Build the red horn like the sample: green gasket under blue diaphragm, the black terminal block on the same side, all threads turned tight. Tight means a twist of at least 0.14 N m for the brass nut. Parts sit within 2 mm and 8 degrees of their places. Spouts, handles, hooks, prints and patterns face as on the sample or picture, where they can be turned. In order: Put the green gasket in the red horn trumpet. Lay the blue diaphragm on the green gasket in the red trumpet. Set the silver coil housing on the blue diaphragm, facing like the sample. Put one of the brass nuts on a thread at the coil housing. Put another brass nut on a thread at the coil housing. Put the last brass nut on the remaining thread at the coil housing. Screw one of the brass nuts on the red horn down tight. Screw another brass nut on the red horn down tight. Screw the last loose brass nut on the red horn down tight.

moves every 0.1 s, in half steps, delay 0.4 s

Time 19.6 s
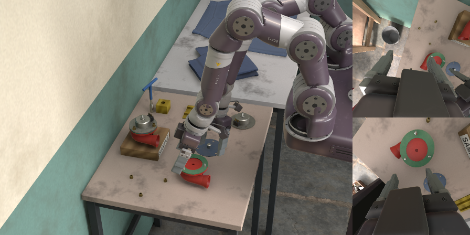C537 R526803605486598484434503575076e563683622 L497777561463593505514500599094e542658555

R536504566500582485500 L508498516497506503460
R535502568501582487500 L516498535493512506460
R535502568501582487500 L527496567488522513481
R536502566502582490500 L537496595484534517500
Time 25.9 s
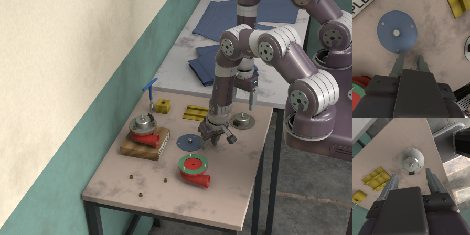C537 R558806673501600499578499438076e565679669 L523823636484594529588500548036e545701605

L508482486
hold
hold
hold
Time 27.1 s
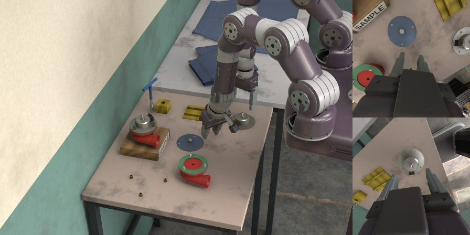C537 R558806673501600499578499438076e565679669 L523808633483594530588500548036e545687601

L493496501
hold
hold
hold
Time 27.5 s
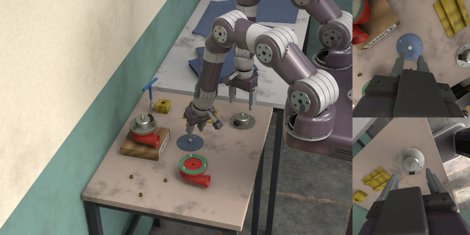C537 R558806673501600499578499438076e565679669 L510809639483594531587500549036e538690602

L499516504
L496536511502500501500
L491554518
L487562521
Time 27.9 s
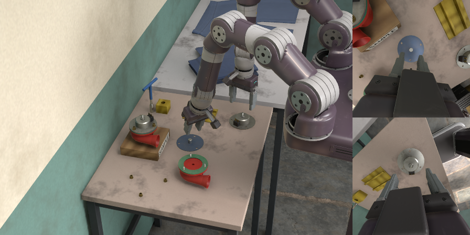C537 R558806673501600499578499438076e565679669 L509808639483593531587500549036e537690602

L489550517
L494532510501500503500
L499514504
hold
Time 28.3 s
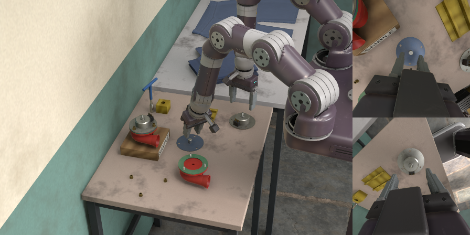C537 R558806673501600500578499438076e565679669 L508815641483593532587499549036e536697604

L501498498
L501498498500500500471
hold
hold
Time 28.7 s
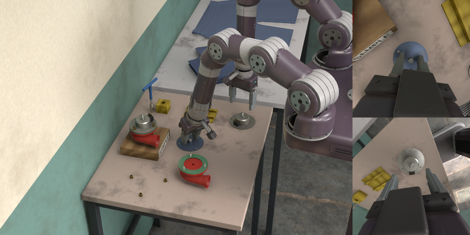C537 R558806673501600499578499438076e565679669 L506823644482593532587500549036e536705605

hold
hold
hold
L501482498
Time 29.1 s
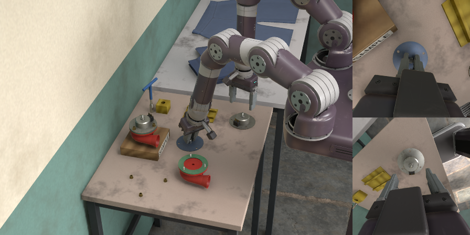C537 R558806673501600499578499438076e565679669 L506823644482593532587500549014e536706606

L501462496
L506428490500494500500
L515408478498488499500
L522418468498478499500
L526446457499470497500e535450473
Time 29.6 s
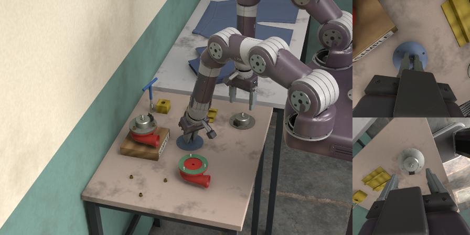C537 R558806673501600499578499438076e565679669 L506821644482593532587500549014e536705606

L529462454499468497500
L534468449499464497500
L543480431498450499500
L546492419497442503500e509462525
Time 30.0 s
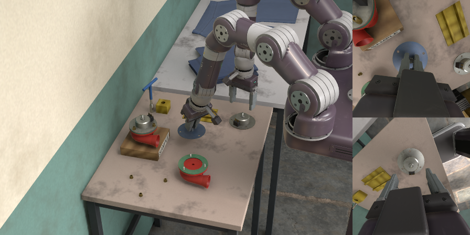C537 R558806673501600499578499438076e565679669 L508806640479593529581500559014e539689602

L537498424495450502500e507476520
L523500453499468502500e508490507
L511502478e505500504
hold
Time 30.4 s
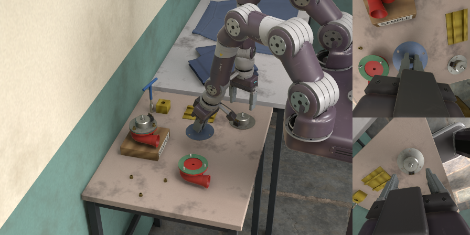C537 R558806672501600499578499438076e565679669 L515800629473594522560498580014e547682597

hold
hold
hold
L493498480500498500500
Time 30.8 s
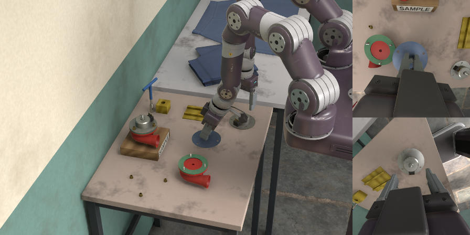C537 R558806673501600499578499438076e565679669 L519800620468593516543500590014e548679599

L482498460
L468500435
L460502417
L457506414502498501500
L462510422
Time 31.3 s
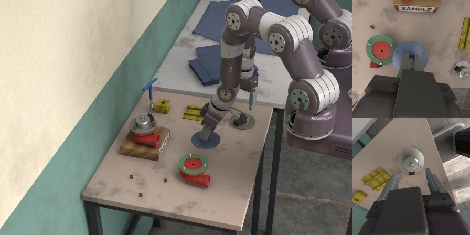C537 R558806673501600499578499438076e565679669 L518801618468593515543500590014e548679599

L476518452499498502500
L491524479
L501516496
hold
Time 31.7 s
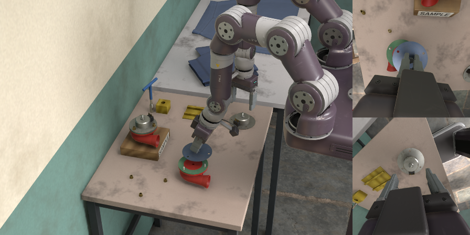C537 R558806672501600499578499438076e565679669 L510802602468593516542499591014e540679587

hold
hold
hold
L500498500
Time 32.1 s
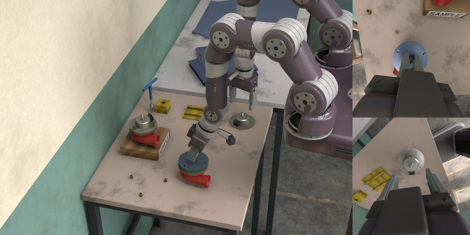C537 R558806673501600499578499438076e565679669 L508806598467593515542500591014e536683583

L500502500
L501504498
L501504498
hold
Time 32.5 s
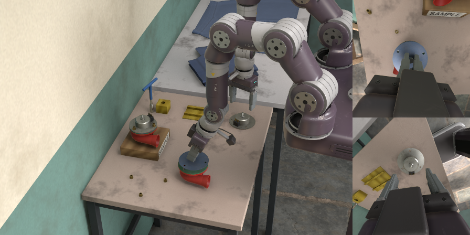C537 R558806672501600500578499438076e565679669 L508806598467593515542500591014e536683584

L501500498
L501500496
L503500497
L505500498
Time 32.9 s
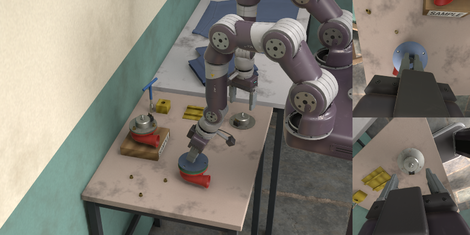C537 R558806673501600499578499438076e565679669 L507807598467593515542500591014e535684584

L504500501
hold
L499498502
L498500499
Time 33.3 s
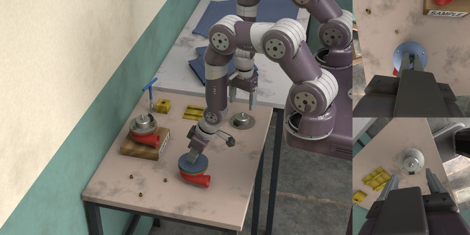C537 R558806673501600499578499438076e565679669 L507807598467593515542500591014e535684584

L499502497
L503504497
hold
hold
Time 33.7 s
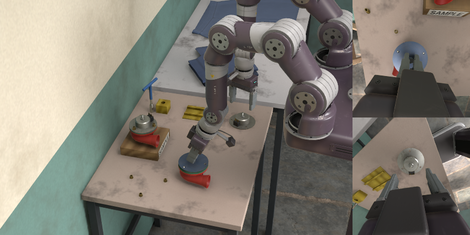C537 R558806673501600500578499438076e565679669 L507808598467593515542500591014e535685584

hold
L503502499
L503506499500500500513
hold
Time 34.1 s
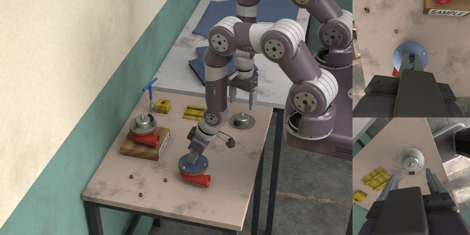C537 R558806673501600499578499438076e565679669 L507809598467593515542500591014e535686584

hold
hold
hold
hold
hold
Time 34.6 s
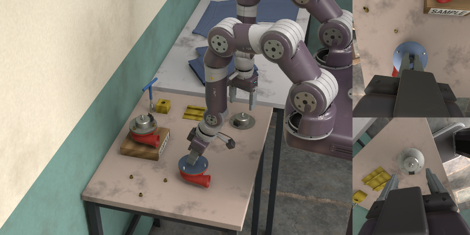C537 R558806673501600499578499438076e565679669 L508810598467593515542500591014e535687584

hold
R503512499 L501486498
R504526500502502501500 L500468496
R506542502501504503500 L496444483500498500500
R507552503 L490426466500492500500
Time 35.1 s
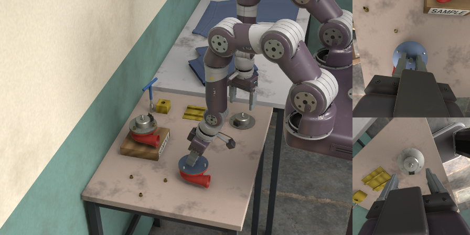C537 R558806673501600499578499438076e565679669 L508809598467593515542500591027e535687584

R507554503501502503500 L482424437500486500500
R506550502502502501500 L475434412500480500500
R502536501 L471440400500476500500
R500522500500500500469 L470440397499476502500
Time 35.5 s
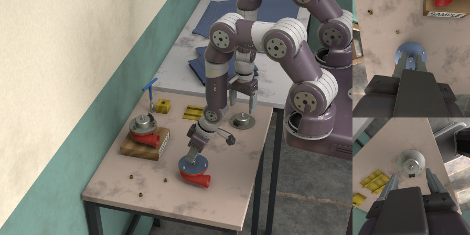C537 R558811673500600500578500437076e566684668 L507803597467593515541500591027e536681582

R500508500 L472444403499478502500
L477448413499478502500
L483462435499484502500
L489476457497490501500
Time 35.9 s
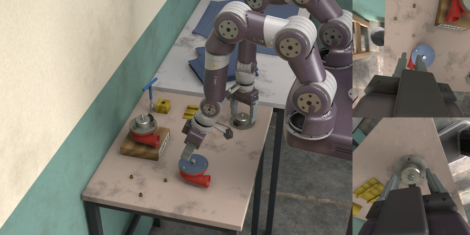C537 R560822673500600500577500436076e567695669 L503789581465593512530499596027e537667569

L494488478
L499494491
L501498496500498500500
hold
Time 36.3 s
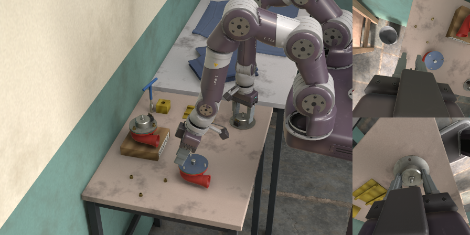C537 R559823673500600500577500436054e567696669 L498779564463593507516499599027e540659557

hold
R500484500
R499466497501496503500
R488448482503476503500
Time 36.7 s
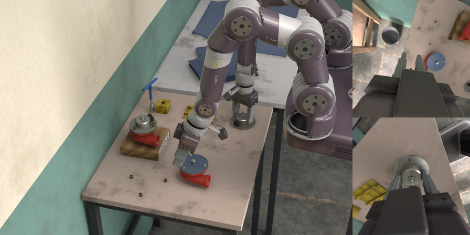C537 R559823674500600500577500436054e567696669 L497778561463593505514500599027e541658555

R474442464504454506500
R462450450505434509500
R454464443508424512500 L501498498
R450472441510418517500
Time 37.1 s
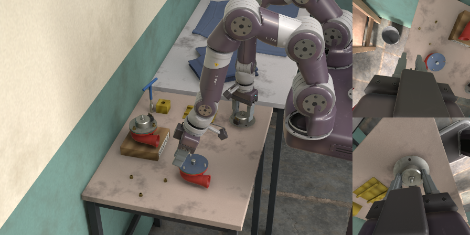C537 R559820674500600500577501437054e568693669 L497778561463593505514500599027e541658555

R449472440513418520500
R449472440513418520500
R449472440516418519500
R450472441516420515500
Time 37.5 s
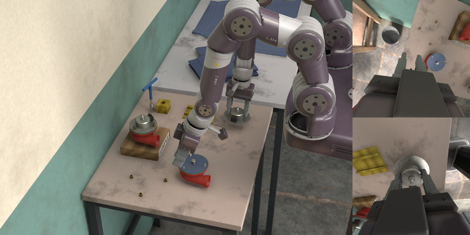C537 R552811665493600503596508475054e569685658 L497778561463593505514500599027e541658555

R451472439517420511500
R451472439517420507500
R451472439516422502500
R457474442517424496500
